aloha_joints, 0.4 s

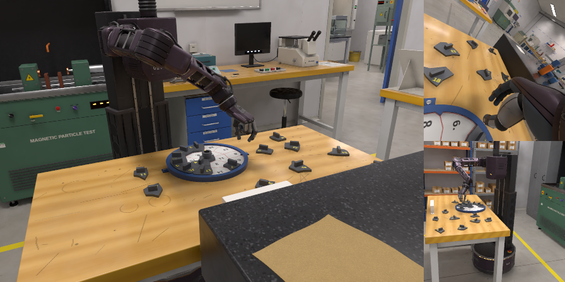R joints 91 12 -122 107 37 -56 97, 460 70 111, 0 -1 -100, 91 42 0, 25, tips 12 21 104, 20 58 105, 5 58 105, -8 33 55, -18 33 50. Torso joints 703. Base. Camera 1128 -696 497, -69 63 -36, 69 73 -3
[1.596, 0.205, -2.134, 1.869, 0.651, -0.980, 1.689, 0.31, 0.012, 0.021, 0.104, 0.020, 0.058, 0.105, 0.005, 0.058, 0.105, -0.008, 0.033, 0.055, -0.018, 0.033, 0.050, 0.703, 0.000, 0.000, 0.000]

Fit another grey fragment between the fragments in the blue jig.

[1.597, 0.209, -2.135, 1.871, 0.649, -0.978, 1.688, 0.31, 0.012, 0.021, 0.104, 0.020, 0.058, 0.105, 0.005, 0.058, 0.105, -0.008, 0.033, 0.055, -0.018, 0.033, 0.049, 0.703, 0.055, 0.099, 0.000]
